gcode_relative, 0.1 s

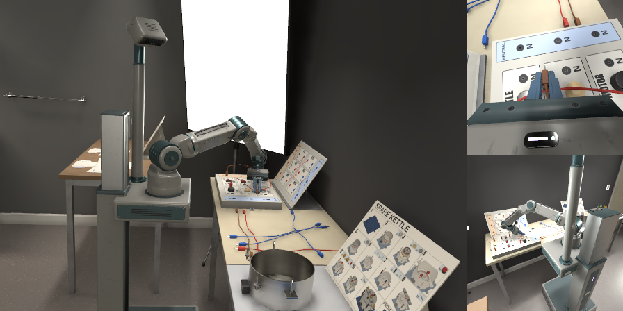R 512 285 56, -8 -75 -66, -100 10 1, 11. Base. Camera 170 -1601 683, 11 97 -23, 99 -9 7

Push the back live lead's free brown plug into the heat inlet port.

G91 G1 X-0.2 Y0.9 Z2.7 A0.0 B0.0 C0.0 S0.0
